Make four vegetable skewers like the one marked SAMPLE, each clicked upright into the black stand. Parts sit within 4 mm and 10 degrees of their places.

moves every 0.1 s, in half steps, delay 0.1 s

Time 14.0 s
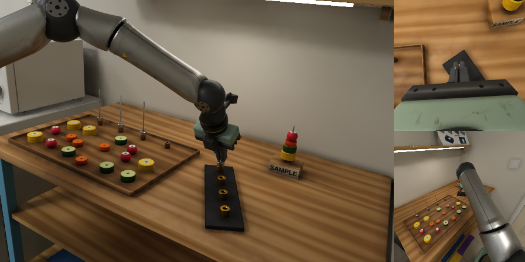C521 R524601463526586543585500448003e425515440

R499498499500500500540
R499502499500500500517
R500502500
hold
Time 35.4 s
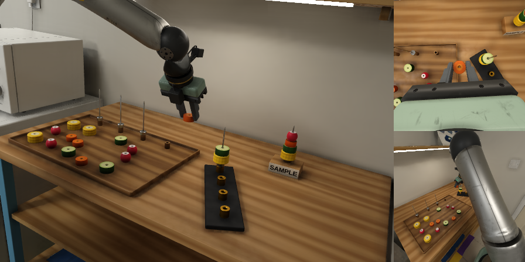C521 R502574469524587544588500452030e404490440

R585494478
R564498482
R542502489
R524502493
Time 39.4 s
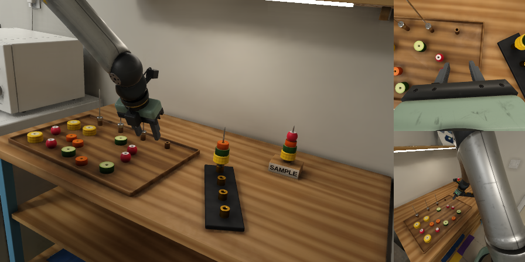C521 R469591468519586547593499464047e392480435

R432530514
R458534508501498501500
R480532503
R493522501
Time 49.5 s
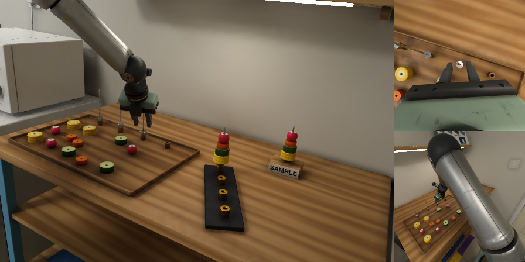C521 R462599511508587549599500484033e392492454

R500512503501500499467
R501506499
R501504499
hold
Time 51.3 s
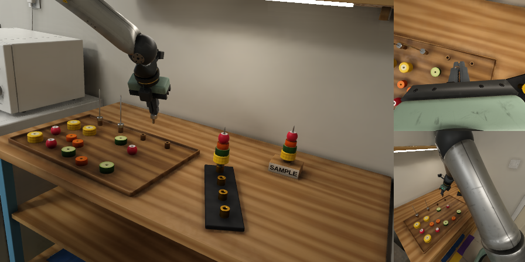C521 R472583499511586549597500478003e392486445

R562498415500520500500
R562498418500520500500
R562498418500520500500
R562498418500520500500
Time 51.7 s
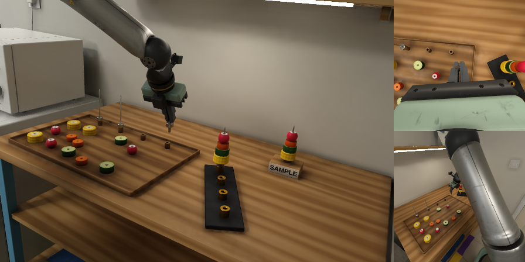C521 R487582478519586547593500462003e398487441

R564496417500520500500
R564496417499518499500
R562498418499516499500
R562502418500516500500
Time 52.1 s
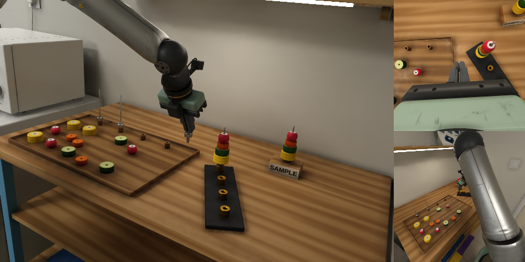C521 R500581462524587544587500450003e406490437

R561510419501514499500
R552524431501510499500e545532483
R538536448
R524540468
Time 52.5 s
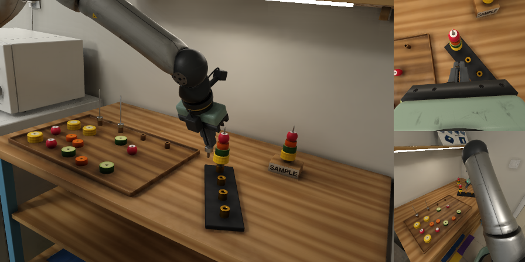C521 R514584443530586541581500441003e416496432

R511536483
R504524496
R500514500
R500506500
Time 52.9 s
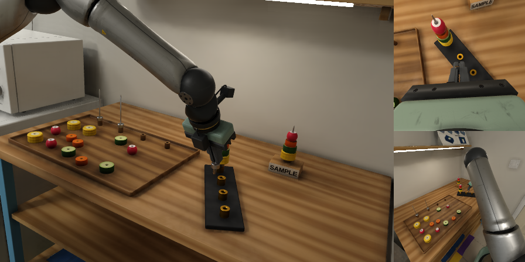C521 R518591438530586541580500441003e421500430

R500502500
hold
hold
R500500500
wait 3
R511502514
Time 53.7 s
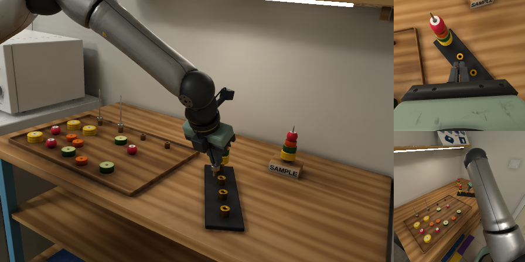C521 R518592438530586540580500440003e421501430

R521506527
R523512531
R521510527
R514512517
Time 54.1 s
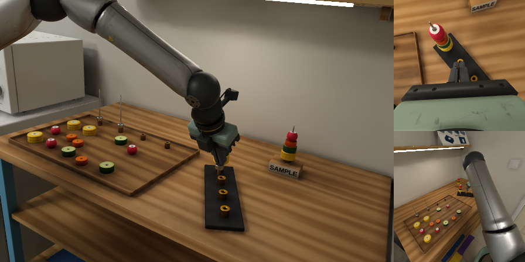C521 R521594443530586540580500441003e423504432

R507516510
R503518503
R500520500
R499522499
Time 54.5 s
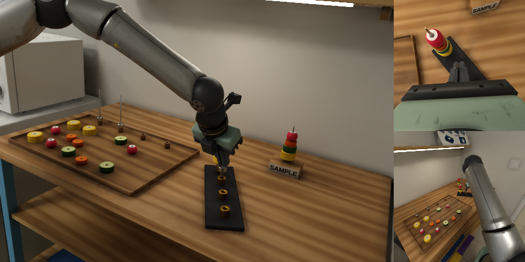C521 R524597445530586540580500440003e425508433

R500524500
R501524501
R501520504
R501522504499500501500
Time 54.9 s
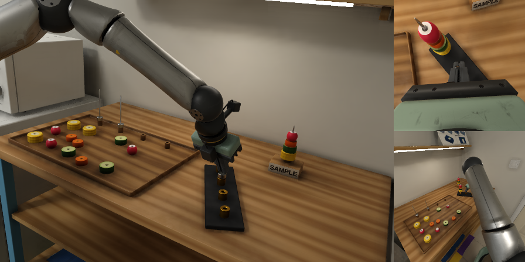C521 R524601445530586541580500440003e426509433

R501526504
hold
hold
R500510503
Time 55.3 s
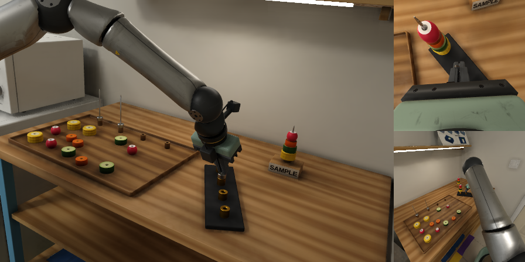C521 R524601445531586541580500440003e427510432

R500498500
R499494499
hold
hold
R500494500500500500540
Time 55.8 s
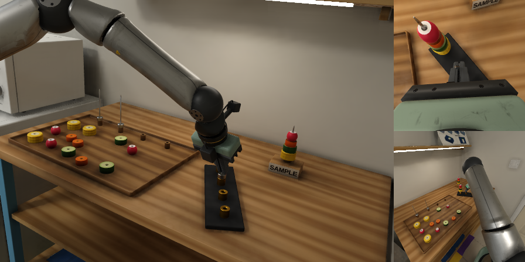C521 R524601445530586540580500440003e426509432

R500494500500500500540
R499500499499500501537
hold
hold
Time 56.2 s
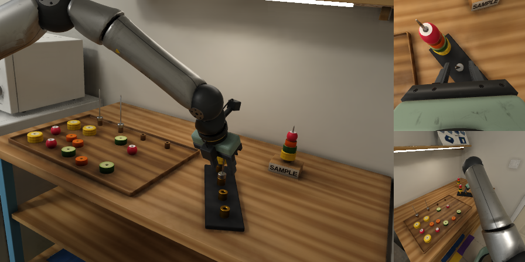C521 R524600445530586540580500440059e426509433

hold
R493498493
R482492484
R462484482
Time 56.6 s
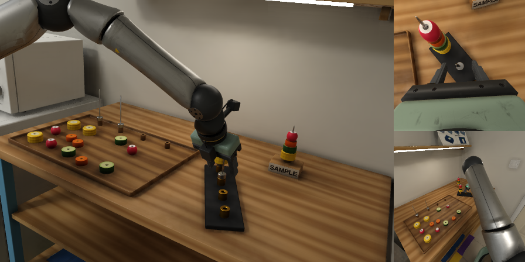C521 R523600444530587540580500440060e426508432

R441482491500498500500
R424484508500494500500e452448508
R414486527500490500500
R411490541500486500500
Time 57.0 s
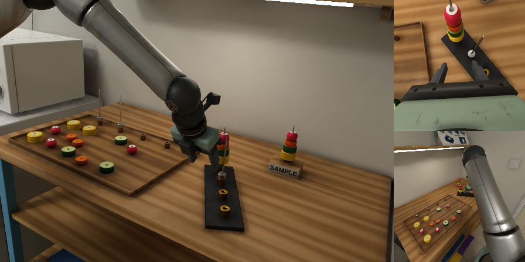C521 R509597444529586541582500443060e418498432

R408492547499482501500
R409494548499480501500
R411492549501480501500
R412492551501480501500
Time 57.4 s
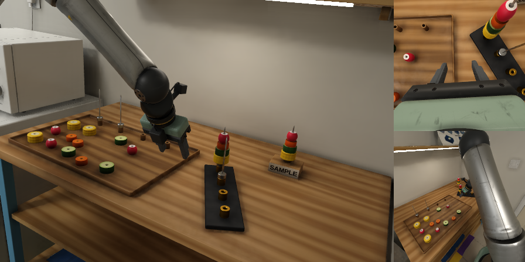C521 R491595453524587544588499453060e406488433

R414494552499478501500
R414494555499476501500
R415492556500476500500
R418492559500478500500
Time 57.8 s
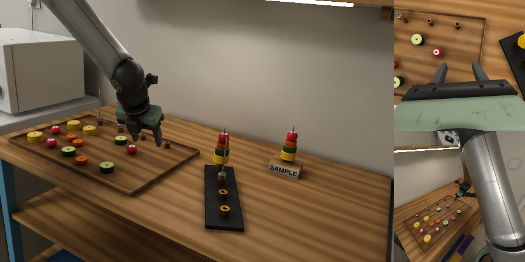C521 R469593466515587548595499470060e396481433

R421494562499478501500e459486510
R424494565500478503500e463490511
R424492568501478501500e466490508
R426492568500478500500
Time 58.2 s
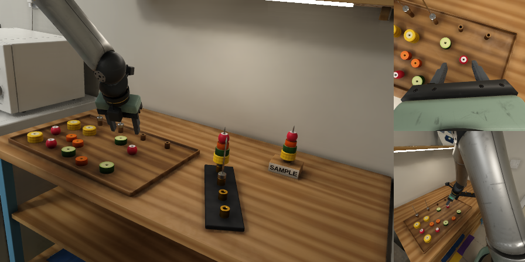C521 R452592480507587549599500487060e387477434

R428494569500478500500
R431494572500480500500
R431492572500482500500
R429494573501484501500
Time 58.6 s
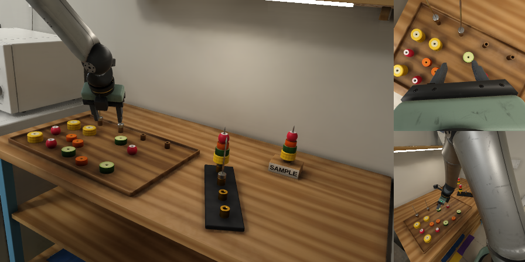C521 R438590494500587550600499501060e380475436

R429496573501486501500
R435508568500490500500
R442524558
R458536542
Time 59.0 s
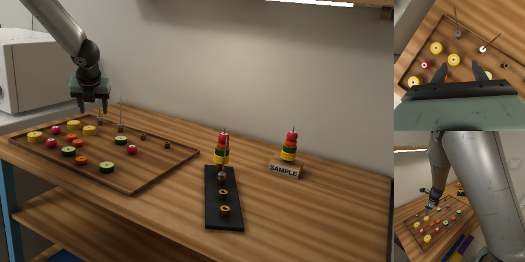C521 R421591511494587550599500512060e375476440

R473540524
R487534510
R499524501
R500512500
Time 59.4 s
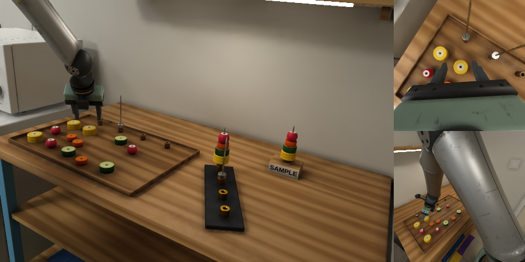C521 R415599516494587550599500512060e375479446

R500506500
hold
hold
hold
R501518501
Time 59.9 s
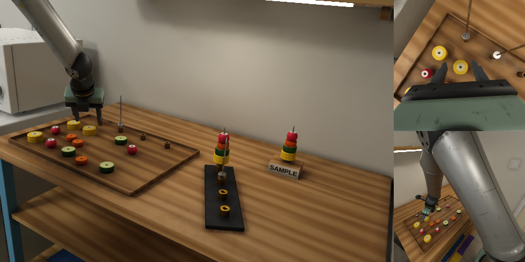C521 R416600516494587550599500512060e376480447

R503538500
R503544500
R500536500
R499524501
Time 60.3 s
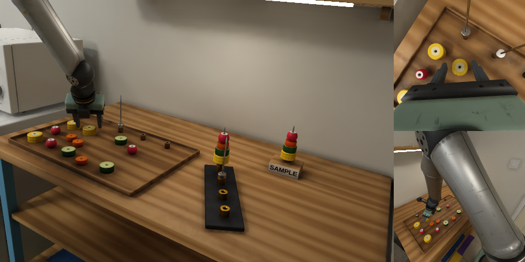C521 R416606516494587550599500512060e379483450

R500514500500500500460
R501506499500500500460
R500504500500500500460
R500502500500500500490
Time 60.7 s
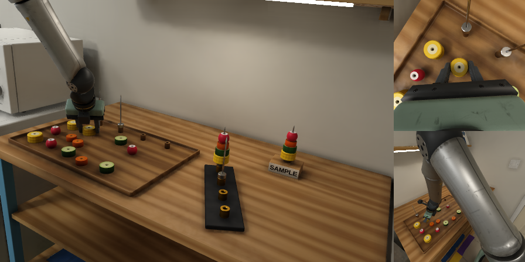C521 R416610516494587550599500512042e381485451

R500502500500500500490
R500502500500500500490
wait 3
R500488500
R503470497
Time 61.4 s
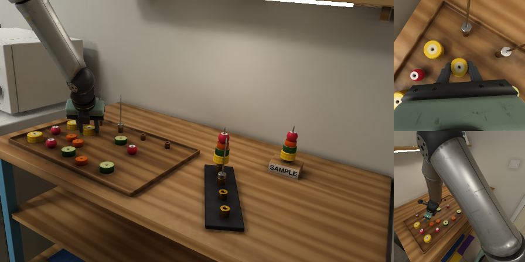C521 R416610516494586550599500512041e382485451

R516450490
R531442480500502500500
R551444466500508500500
R569450453500512500500
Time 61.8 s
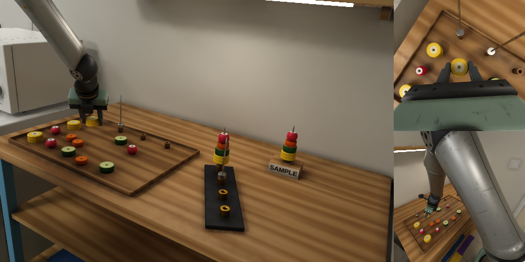C521 R421599513495586550599500510041e378480446

R582460446500516500500
R586470445499520501500
R588474444500520500500e514498489
R589476442500522500500
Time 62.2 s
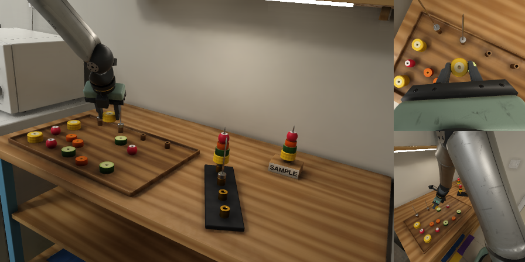C521 R439591501501587550600500497041e380477440

R588474444500524500500
R588474444499524499500
R586474442499524499500
R586476442500524500500
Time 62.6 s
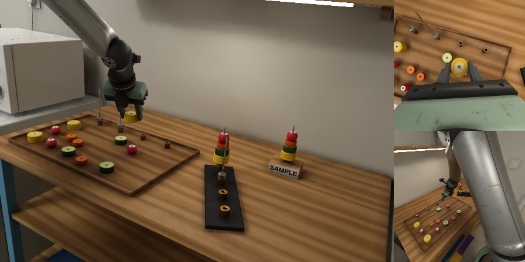C521 R458585488510587549598500479041e384478438

R588476444500524500500
R588474444500524500500
R588474444500524500500
R588476444501522499500
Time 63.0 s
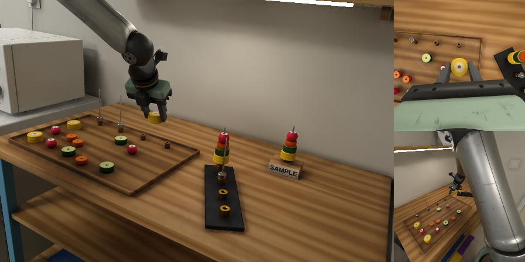C521 R478579475519587546592501462041e390480436

R586476442500522497500
R586478442499520499500
R588482444500518500500
R589486442500518500500
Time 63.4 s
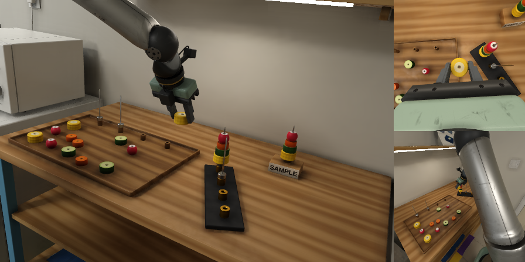C521 R497574463526587542585500448041e399484436

R588490441501514499500
R585492444501508499500
R574498452
R557500463e545538489
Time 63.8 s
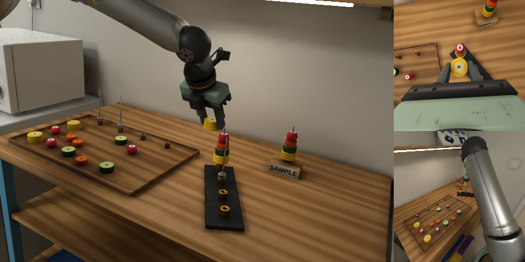C521 R516572450529587540580500440041e411492433

R537500477
R521502487
hold
R501500499
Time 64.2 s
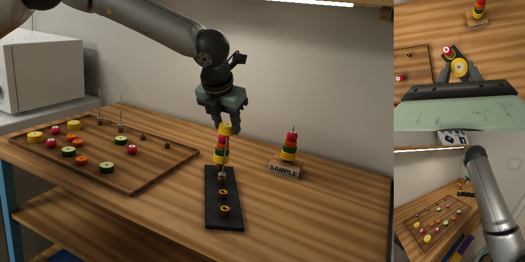C521 R523573445530587540580500440041e419499431

hold
hold
R501506501
R501512501
R501520501
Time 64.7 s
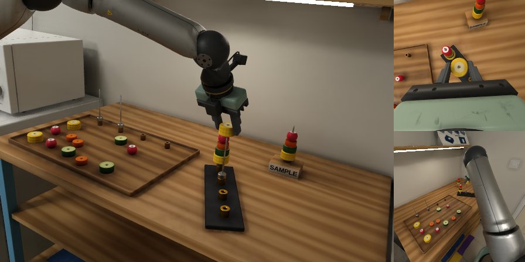C521 R524573445530587540580500440041e419499431

R500528500
R500540500
R500550500
R500556500
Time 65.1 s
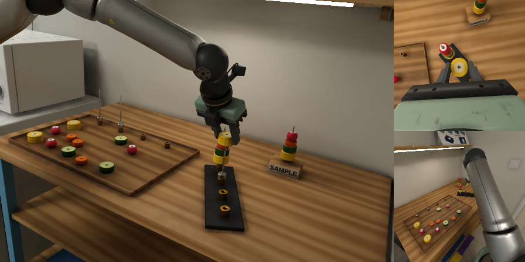C521 R524581445530587540580500440041e421501431

R500560500
R500562500
R500560500
R500548500
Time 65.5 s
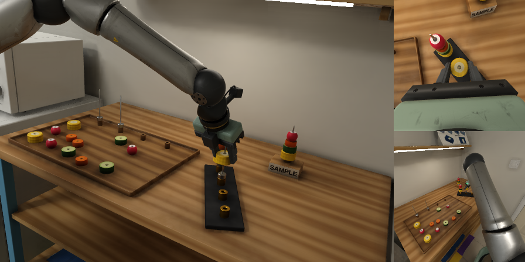C521 R524594445530587540580500440041e424505431

R500532500
R500518500
R500510500
hold
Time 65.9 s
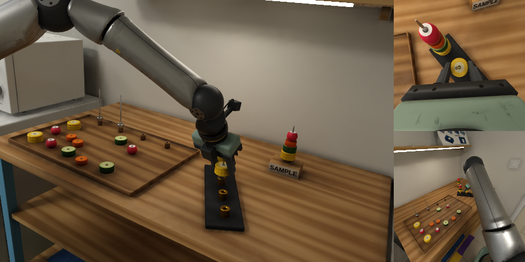C521 R524601445530587540580500440041e426509431

hold
R500502500500500500514
hold
hold
hold
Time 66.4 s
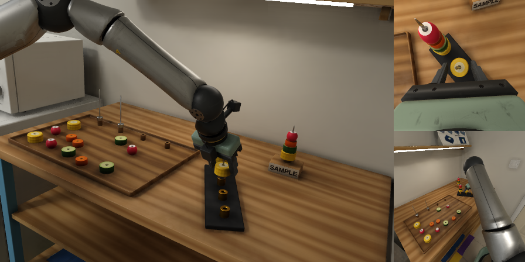C521 R524601445530586540580500440055e426509431

R494496492
R486490480
R469484469
R449480463500498500500
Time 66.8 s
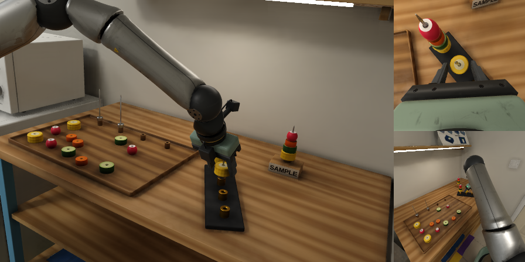C521 R522600443530586540580500440055e425507431

R429478469500496500500e458444491
R410480483499494501500
R398486500499490501500
R397490515500488500500
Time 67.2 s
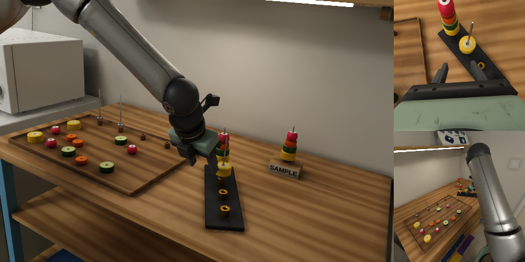C521 R507596437529586541582500442055e416495428

R397494527499488501500
R397496532499488501500
R398498534500488503500
R401498534500488503500
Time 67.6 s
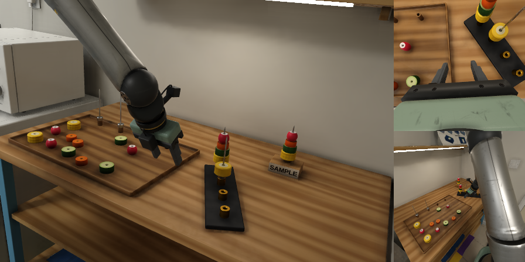C521 R484594442526586543586499450055e403483426

R400498535500490500500
R398496534500490500500
R404500531500492503500
R414506530500494503500
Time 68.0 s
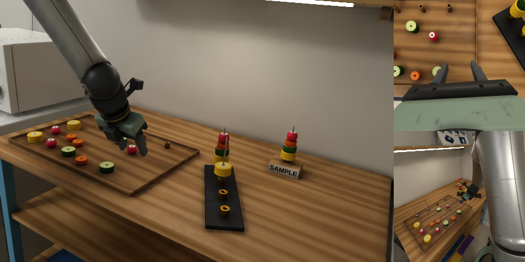C521 R462593449522586545590499457055e390474423

R432516523500496500500
R456526515
R479528507
R492522503
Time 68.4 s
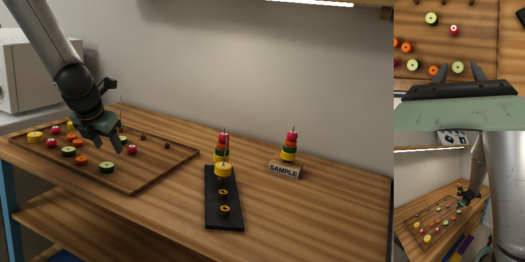C521 R447596454521586546591500459055e384471422

R497512500
R500506500
hold
hold
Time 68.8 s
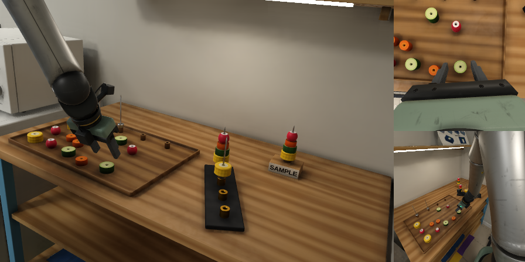C521 R446600454521587546591500459055e386472423

R500520500
R501538501
R501542501
R500536500e525522528
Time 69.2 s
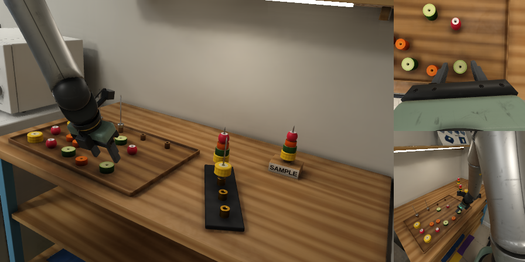C521 R446604455520587546591500459055e389475425

R500526500
R499514501500500500460
R500506500500500500460
R500504500500500500460
